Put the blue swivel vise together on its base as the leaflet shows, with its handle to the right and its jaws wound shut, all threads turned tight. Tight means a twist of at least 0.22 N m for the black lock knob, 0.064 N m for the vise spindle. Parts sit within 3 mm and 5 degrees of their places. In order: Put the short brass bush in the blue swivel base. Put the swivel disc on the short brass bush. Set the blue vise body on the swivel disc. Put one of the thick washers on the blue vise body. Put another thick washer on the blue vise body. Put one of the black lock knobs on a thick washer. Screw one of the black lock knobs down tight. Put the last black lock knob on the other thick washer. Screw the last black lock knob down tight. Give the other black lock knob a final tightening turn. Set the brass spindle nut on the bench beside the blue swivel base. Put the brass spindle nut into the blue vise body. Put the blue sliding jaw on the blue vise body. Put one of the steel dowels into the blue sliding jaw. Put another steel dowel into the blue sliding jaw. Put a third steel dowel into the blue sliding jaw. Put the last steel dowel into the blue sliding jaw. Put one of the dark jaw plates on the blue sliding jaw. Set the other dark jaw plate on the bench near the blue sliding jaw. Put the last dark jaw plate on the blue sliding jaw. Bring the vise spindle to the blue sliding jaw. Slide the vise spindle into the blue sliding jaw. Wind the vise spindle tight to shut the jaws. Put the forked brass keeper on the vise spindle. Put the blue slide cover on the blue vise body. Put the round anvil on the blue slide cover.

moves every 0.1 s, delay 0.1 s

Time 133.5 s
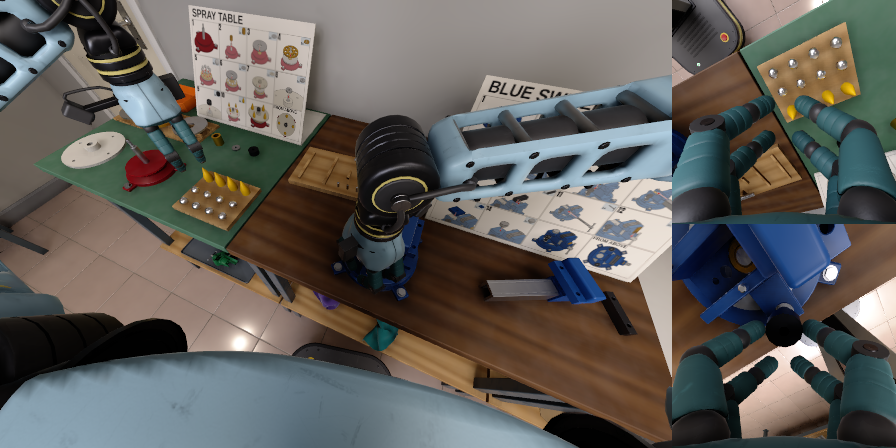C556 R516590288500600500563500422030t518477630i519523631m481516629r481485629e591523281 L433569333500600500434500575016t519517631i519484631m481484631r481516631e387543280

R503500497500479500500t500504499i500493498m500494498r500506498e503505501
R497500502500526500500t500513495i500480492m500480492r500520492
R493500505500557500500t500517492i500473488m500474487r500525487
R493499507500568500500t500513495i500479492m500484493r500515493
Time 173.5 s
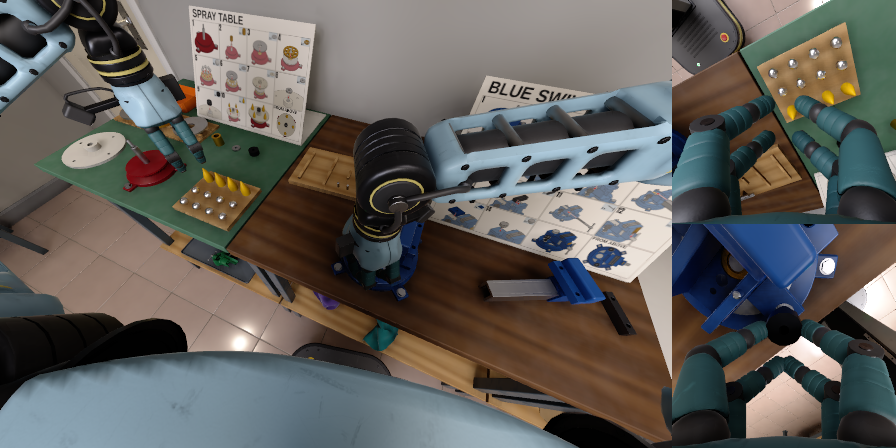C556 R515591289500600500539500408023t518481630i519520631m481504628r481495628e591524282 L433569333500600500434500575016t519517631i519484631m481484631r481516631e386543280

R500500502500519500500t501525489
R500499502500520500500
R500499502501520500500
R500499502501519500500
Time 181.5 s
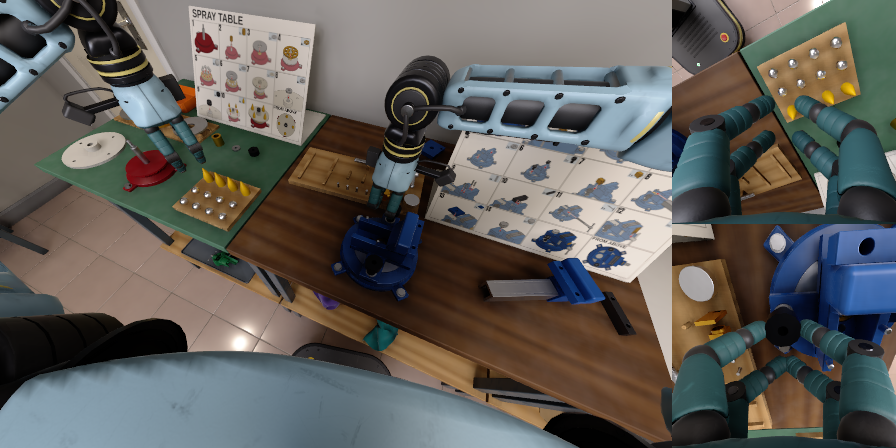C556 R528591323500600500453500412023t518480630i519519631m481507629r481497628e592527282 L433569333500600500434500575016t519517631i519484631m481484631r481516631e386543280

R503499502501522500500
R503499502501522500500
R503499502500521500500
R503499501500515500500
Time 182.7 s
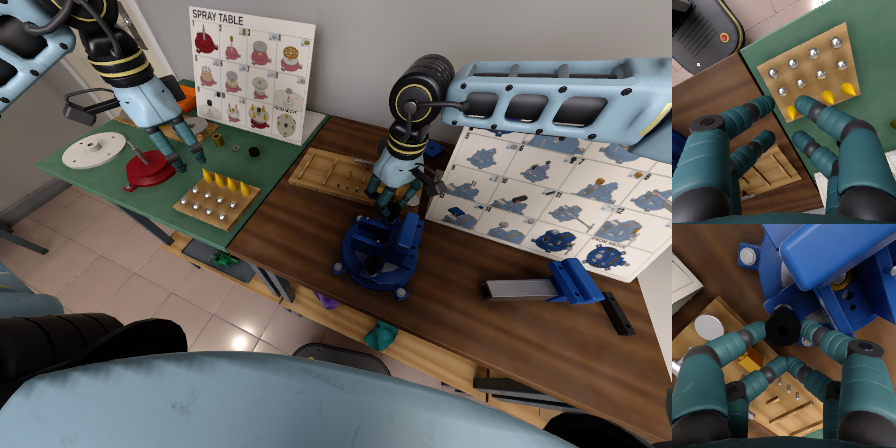C556 R530592325500600500414500448023t518480630i519519631m481507629r481497628e592525282 L433569333500600500434500575016t519517631i519484631m481484631r481516631e386543280

R504499500500520499500
R504499500500520500500
R504499500501518500500
R503499500501513500500
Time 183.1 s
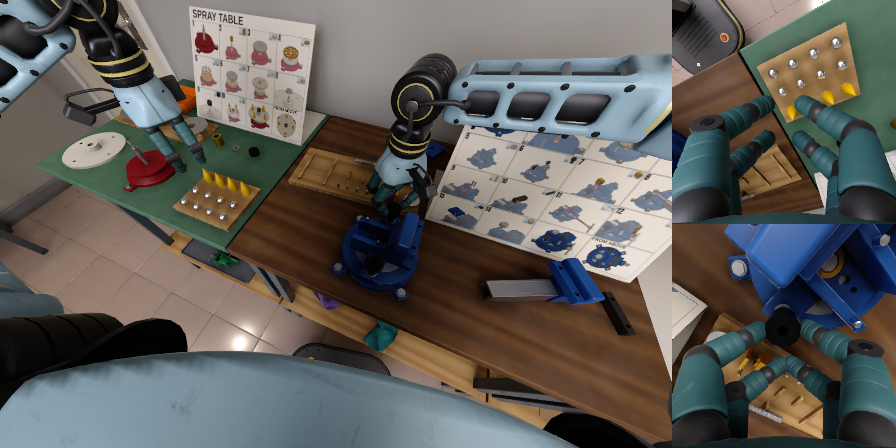C556 R531592325500600500404500471023t518480630i519519631m481507629r481497628e592524281 L433569333500600500434500575016t519517631i519484631m481484631r481516631e386543280

hold
hold
hold
R502499499500506500500
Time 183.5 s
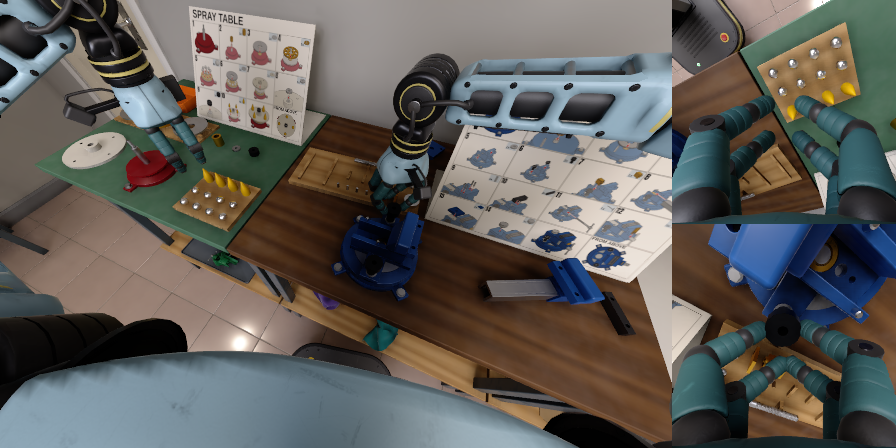C556 R531592326500600500402500481023t518480630i519519631m481507629r481497628e593523281 L433569333500600500434500575016t519517631i519484631m481484631r481516631e386543280

R503499499500511500500
R504499499500515500500
R504499499500516500500t501524489i499462477
R504499499500516500500i499461477
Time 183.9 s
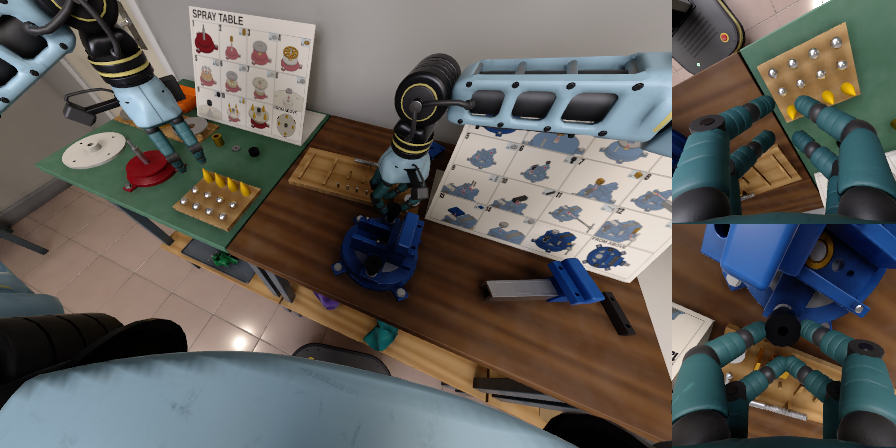C556 R532592326500600500400500491023t518480630i519519631m481507629r481497628e593523280 L433569333500600500434500575016t519517631i519484631m481484631r481516631e386543280

R504499499499516500500i499461477
R504499499499517500500i499461477
R504499499500517499500i498461477
R504499499500516499500i498461476
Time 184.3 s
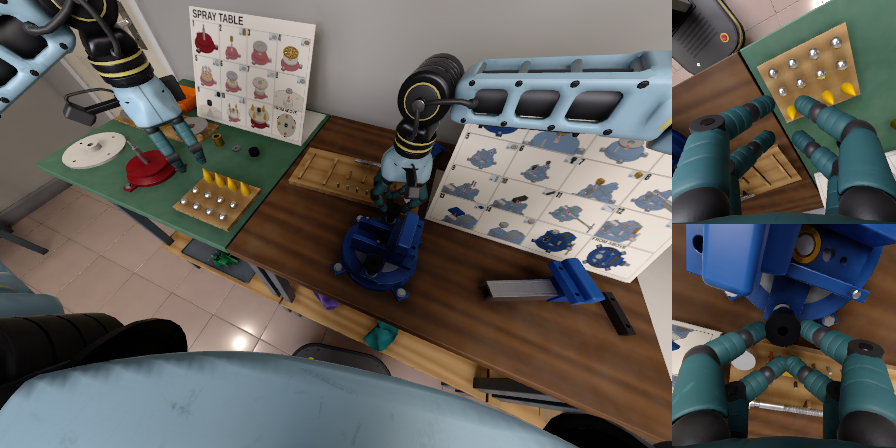C556 R533592326500600500401500511023t518480630i519519631m481507629r481497628e593522280 L433569333500600500434500575016t519517631i519484631m481484631r481516631e386543279

R504499498500515500500i498461476
R502499496500510500500i498462476
Ri498462477
R501499495500502500500t501523490i498462476
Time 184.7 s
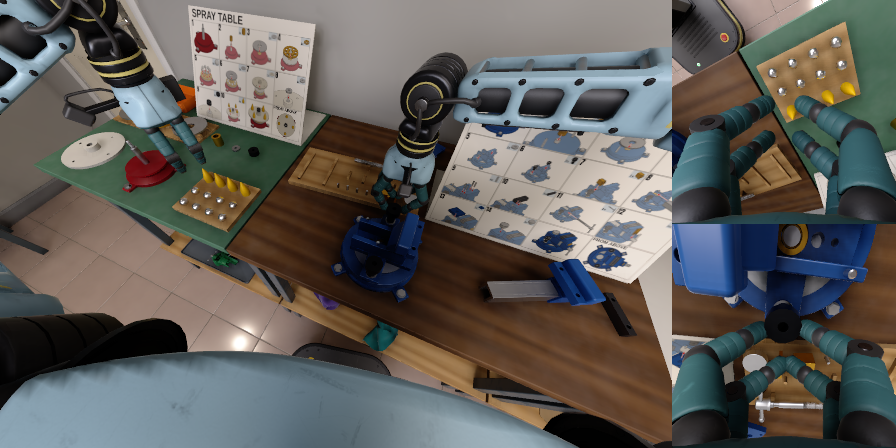C556 R534592326500600500404500528022t518480629i519519630m481507629r481497628e593521279 L433569332500600500434500575016t519517631i519484631m481484631r481516631e386543279

Ri498462476e498497499
Ri498462476
Ri498462476
Ri498462476
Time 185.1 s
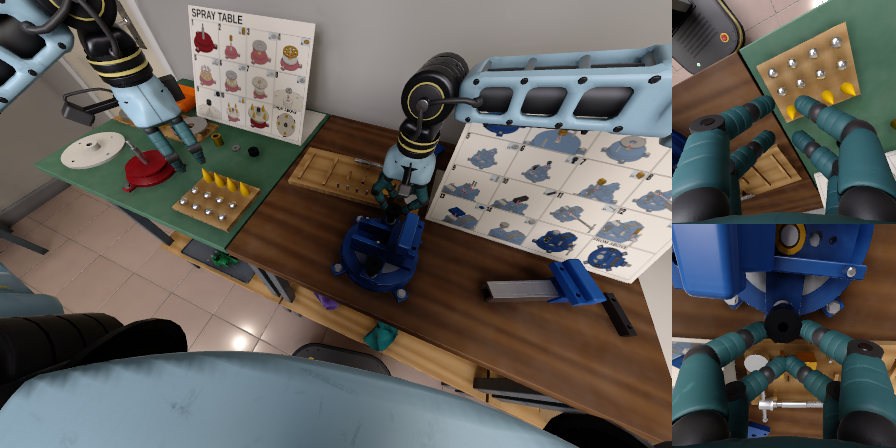C556 R534591326500600501405500530022t518480629i519519630m481507629r481497628e593520278 L433569332500600500434500575016t519517631i519484631m481484631r481516631e386543279

R501499498500500500500i498462476
Ri498462476
Ri498462476
Ri498462476
R501499499500500500500i498462476
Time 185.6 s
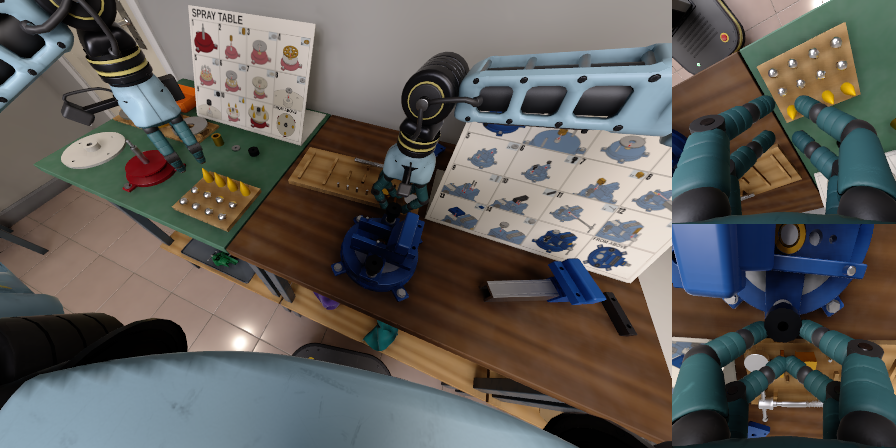C556 R534591326500600501405500530022t518480629i519519630m481507629r481497628e593520278 L433569333500600500434500575016t519517631i519484631m481484631r481516631e386543279

Ri498462476
R501499498
Rm500471478r500529477
R501500499m500472478r500528477
Rr500527477
Rm500473479
Ri500462477m500474479r500526478
Rm500475479r500525478
R501499498t500513496i500477490m500488491r500512490
Rt500501500i500498499m500504500r500495500
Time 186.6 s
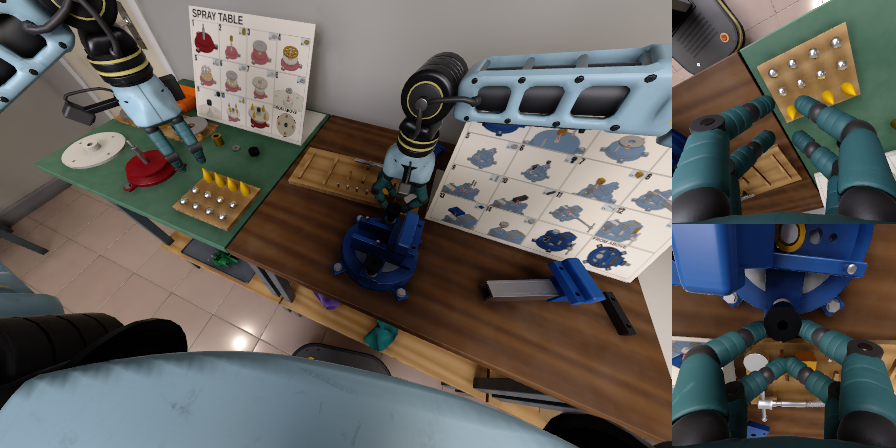C556 R534591327500600501405500530022t518480629i519518630m481507627r481497627e593520279 L433569333500600500434500575016t519517631i519484631m481484631r481516631e386543279

Rt500498500i500502500m500509501r500491501
Rt500496500i500504500m500510502r500489502
Rt500496500i500504500
Rm500504501r500496501
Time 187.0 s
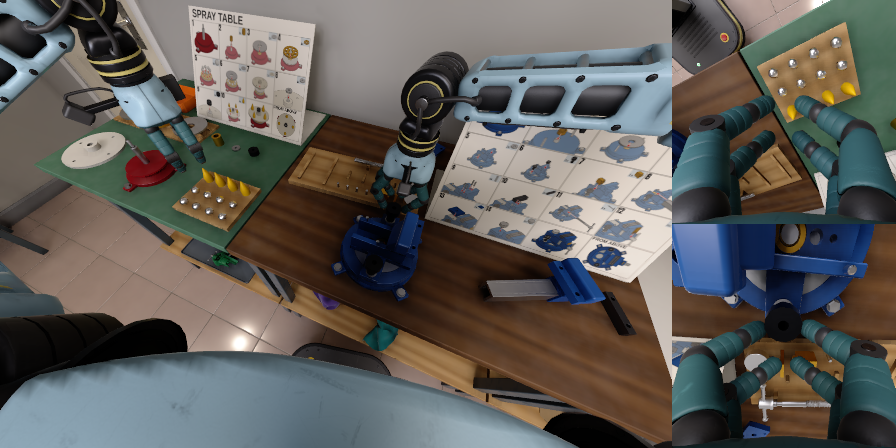C556 R534591327500600501405500530029t518477630i519522631m481515628r481489627e593520279 L433569333500600500434500575016t519517631i519484631m481484631r481516631e386543280

Rt500499500i500501500m500505501r500495501
Rt500501500i500501500m500508502r500489502
Rt500501501m500508503r500489503
Rt500500501m500506502r500491502
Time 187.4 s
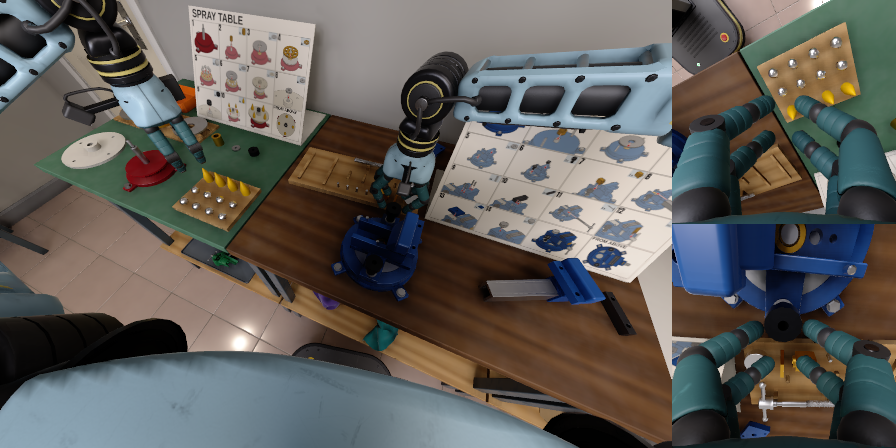C556 R534591327500600501405500530032t518476630i519524631m481521629r481481629e593520279 L433569333500600500434500575016t519517631i519484631m481484631r481516631e386543280

Rm500504501
hold
R499500498499491500500m500501500
R496499494499474499500
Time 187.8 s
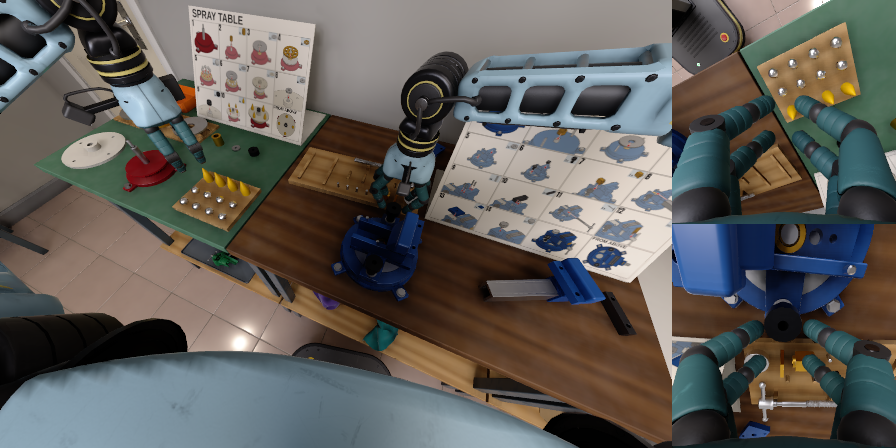C556 R534591327500600501404500529033t518475631i519524631m481526631r481475630e593520279 L433569333500600500434500575016t519517631i519484631m481484631r481516631e386543280

R493499492499458499500
R491499493500449500500m500499500r500500501
R491499495500447500500
R492499496500447500500
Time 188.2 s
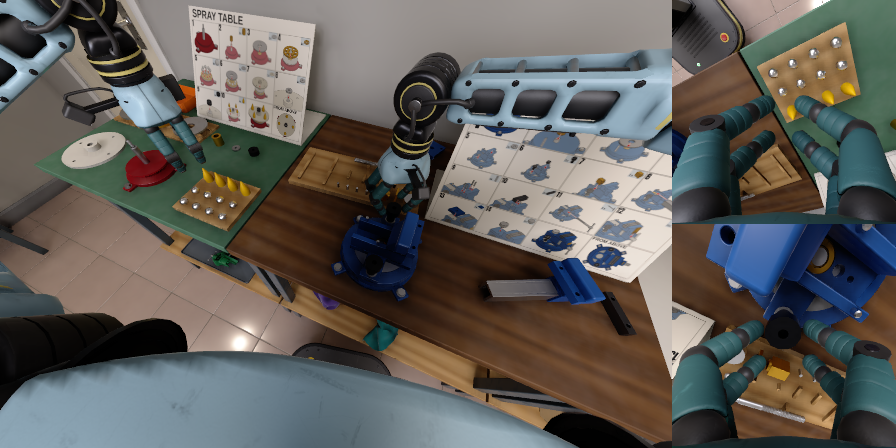C556 R531591325501600500402501478033t518475631i519524631m481526631r481474631e592522280 L433569333500600500434500575016t519517631i519484631m481484631r481516631e386543280

R493500495500447500500
R494500493500446500500
R496500493500455500500
R498500495500473500500
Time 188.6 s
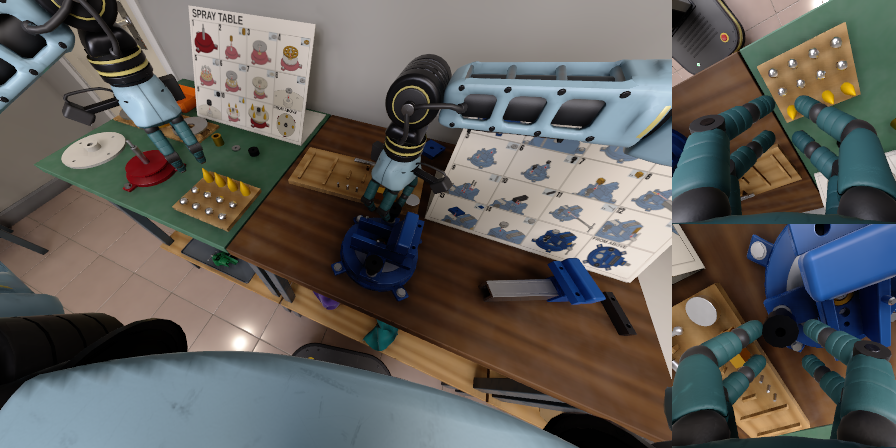C556 R529591323501600500437501422033t518475631i519524631m481525631r481474631e592525282 L433569333500600500434500575016t519517631i519484631m481484631r481516631e386543279

R500499497500489500500
Rt501500500
hold
hold
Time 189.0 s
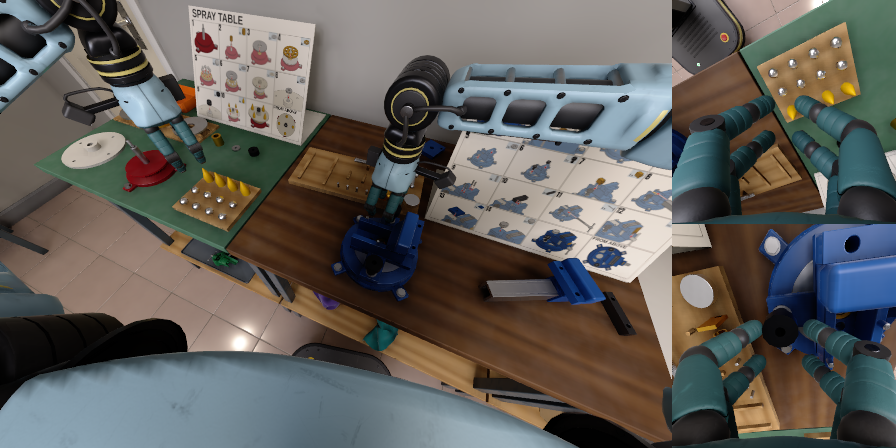C556 R528591322501600500450501413034t519474631i519524631m481525631r481474631e593526282 L433569333500600500434500575016t519517631i519484631m481484631r481516631e386543279

Ri500496500m500496500r500506499
hold
Rm500496500r500506500
R500500499t499500500i500496500m500496500r500505500
Ri500496500m500496500r500504500
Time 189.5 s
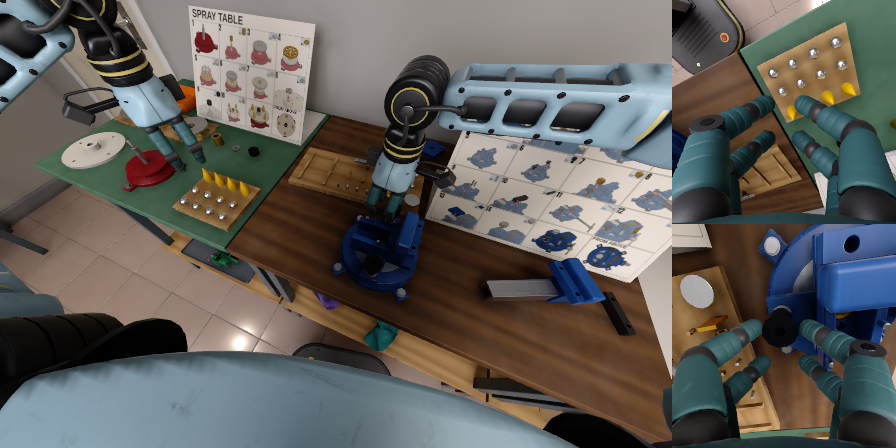C556 R528591322501600500450501413030t519474631i519521631m481521631r481480631e593526282 L433569333500600500434500575016t519517631i519484631m481484631r481516631e386543279

Rm500496500r500505500
Ri500499500m500496500r500505500
Ri500501500m500496500
Rm500496500r500505500
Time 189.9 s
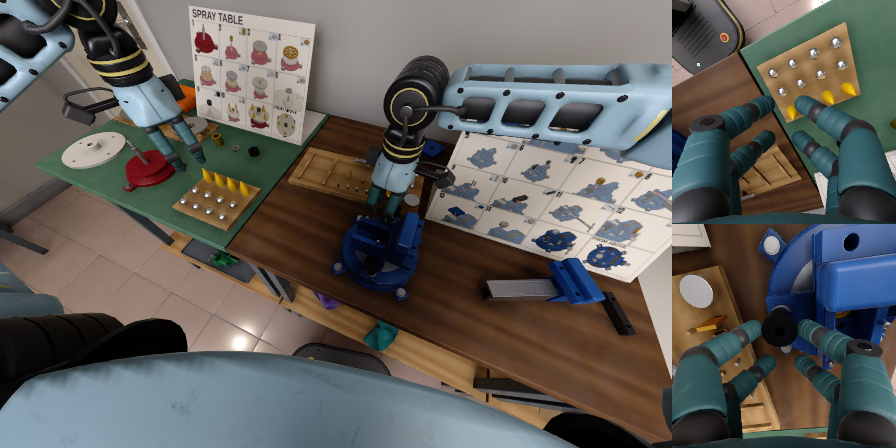C556 R528591323501600500450501413029t518474631i519519631m481517631r481485631e592526282 L433569333500600500434500575016t519517631i519484631m481484631r481516631e386543280

Rm500496500r500504500
Rm500496500
Rm500496500
Rt500509498i500487496m500489496r500512495
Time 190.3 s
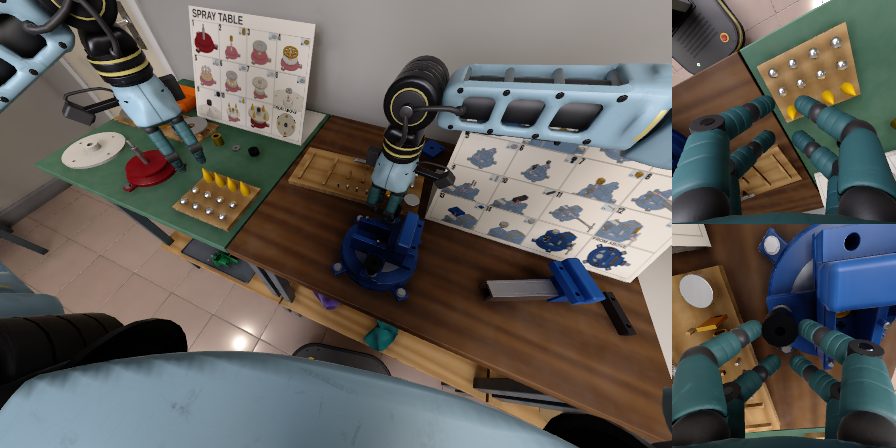C556 R528591323501600500450501413030t518474631i519520631m481512631r481489631e592526282 L433569333500600500434500575016t519517631i519484631m481484631r481516631e386543280

Rt500520493i500472487m500475486r500526485
Rt500528488i500462477m500467476r500535474
Rm500471478r500530477
Ri500463477m500470479r500530478
Rm500471479
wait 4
R501498498
hold
hold
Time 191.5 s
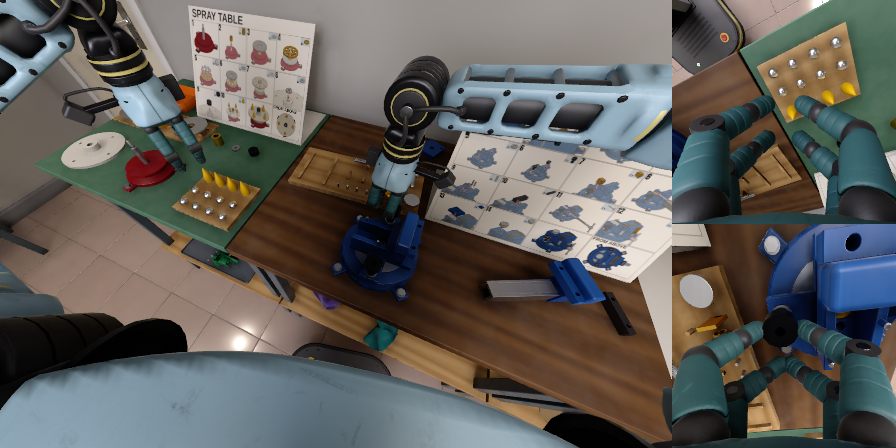C556 R528591322501600500450501413023t518477630i519517630m481506628r481496628e592526282 L433569333500600500434500575016t519517631i519484631m481484631r481516631e386543279

R501499500500506501500
R502499502500511501500
R502499503500515501500
R503499503500516500500
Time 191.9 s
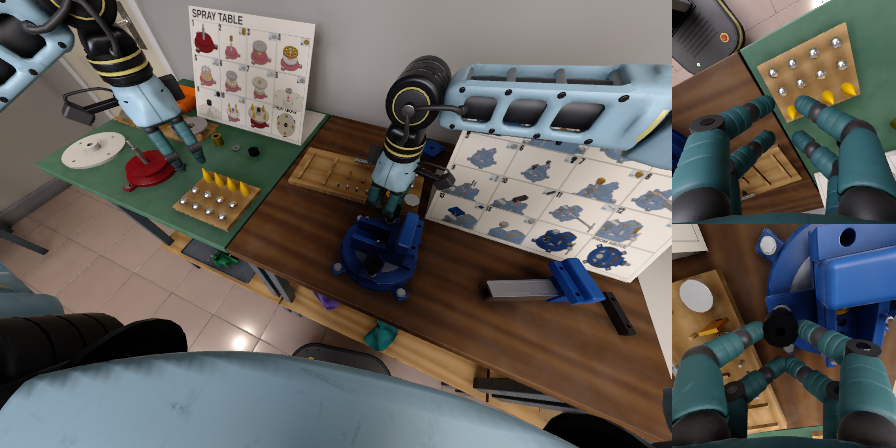C556 R528591323500600500443500418023t518478630i519517630m481506628r481496628e593526282 L433569333500600500434500575016t519517631i519484631m481484631r481516631e386543280

R503499503500516500500e498495499
R503499502500515500500
R502499502501512500500
R502499501501509500500
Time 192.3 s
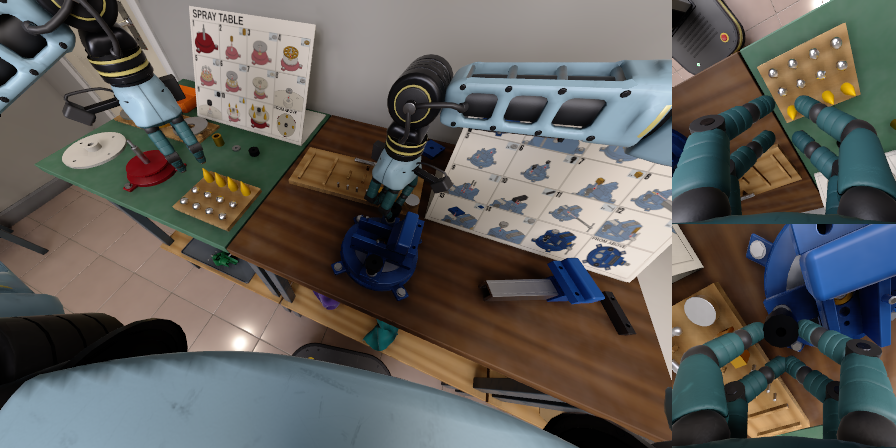C556 R529591324500600500430499429024t517478630i519517631m481506628r481496628e593525282 L433569333500600500434500575016t519517631i519484631m481484631r481516631e387543280

R502499501500508500500
R502499501500507500500
R502499501500506500500
R502499501501506500500t502525489i499462476
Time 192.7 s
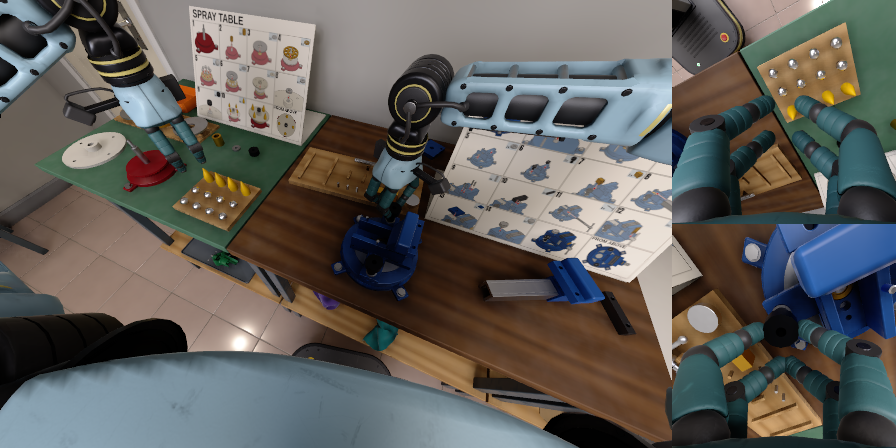C556 R529591324499600500424499435024t517478630i519518631m481506628r481496628e593525282 L433569333500600500434500575016t519517631i519484631m481484631r481516631e386543280

hold
hold
hold
R501500499500500500500i499462476
